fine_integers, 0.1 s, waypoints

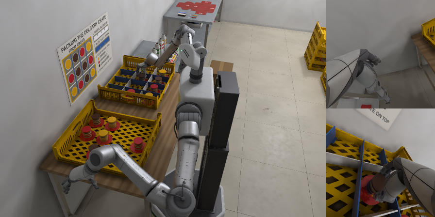R 469 -712 825, 0 0 -100, 79 -62 0, 50, tips 13 16 134, 26 82 136, 7 82 135, -11 46 60. L 506 521 1031, 0 0 -100, -99 -17 0, 104, tips 9 10 133, 25 -112 135, 6 -113 135, -11 -113 131. Base. Camera 106 1168 2032, 7 -77 -63, -99 -11 2
46943,-71178,82453,28230,13766,31,5018,1289,1589,13404,2605,8242,13595,676,8214,13518,-1076,4632,6004,50560,52107,103084,24041,-20217,-18,10370,877,993,13308,2490,-11246,13485,648,-11258,13531,-1138,-11328,13128,0,0,0

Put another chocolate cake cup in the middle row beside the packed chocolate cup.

47022,-71229,82479,28229,13875,14,3570,1289,2189,13304,2505,7942,13495,676,7914,13418,-1071,4520,6124,50571,52120,103084,24063,-20238,-42,10370,877,990,13309,2490,-11246,13484,648,-11256,13531,-1138,-11327,13128,12,4,5
